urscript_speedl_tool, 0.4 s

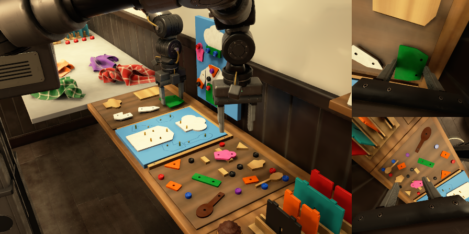R 124 439 740, 0 100 0, -100 0 -2, 60. L -50 580 1216, 0 100 0, 87 0 49, 69. Base. Camera 607, -3 48 88, 100 6 0

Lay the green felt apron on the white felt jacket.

speedl(in_tool([0.000, 0.000, 0.000, 0.00, 0.00, 0.00]), a=5) # right
rq_move(115) # right
speedl(in_tool([-0.058, -0.066, -0.103, 0.00, 0.00, 0.00]), a=5) # left
rq_move(117) # left
set_base([0.000, 0.000, 0.000])
